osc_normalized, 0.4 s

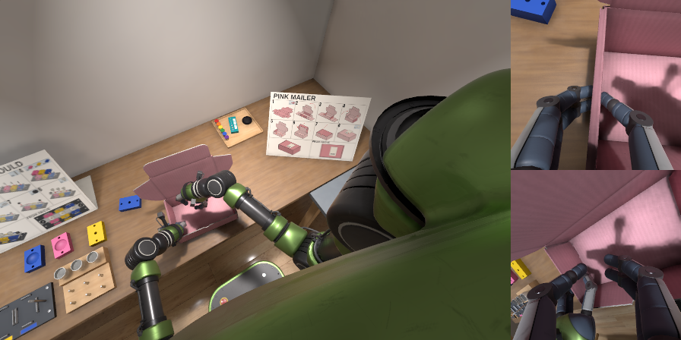R 479 15 112, 19 26 -94, -50 -80 -33, 24, tips 0 -21 145, 12 20 146, -12 20 146. L 462 119 40, 54 -3 -84, -11 -99 -4, 5, tips 0 12 148, 12 -10 144, -12 -9 145. Base. Camera 88 -34 914, 42 -26 -87, -52 -85 0

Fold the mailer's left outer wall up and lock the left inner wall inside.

[0.090, 0.137, 0.094, 0.311, -0.010, -0.288, 0.62, 0.000, 0.000, 0.000, 0.000, 0.000, 0.000, 0.000, 0.000, 0.000, 0.000, 0.000, 0.000, 0.000, 0.000, 0.000, 0.99, 0.000, 0.005, 0.006, 0.000, 0.010, -0.004, 0.000, 0.010, -0.009, 0.000, 0.000, 0.000]
